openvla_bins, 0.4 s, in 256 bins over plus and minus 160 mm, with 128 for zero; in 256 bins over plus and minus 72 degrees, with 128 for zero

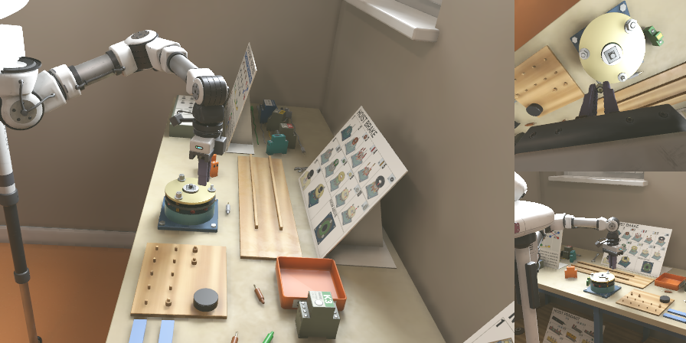R -131 17 1145, -11 89 45, 20 -42 88, 12. Base. Camera 684, 11 -89 -45

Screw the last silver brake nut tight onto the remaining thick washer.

139 126 161 131 109 117 19 128 128 128
